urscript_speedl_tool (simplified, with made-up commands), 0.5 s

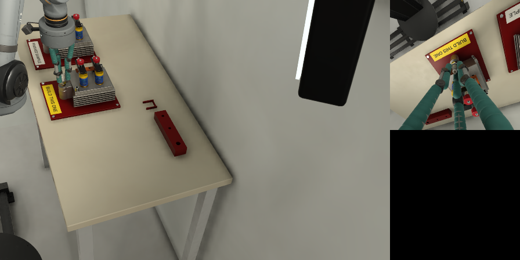R -305 861 1053, 0 100 0, -64 0 77, 19. Base. Camera 1808, 10 70 71, 99 -15 0

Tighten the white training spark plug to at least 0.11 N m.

speedl(in_tool([0.000, 0.000, -0.001, 0.00, 0.00, -1.96]), a=5)
rq_move(218)
set_base([0.000, 0.000, 0.000])
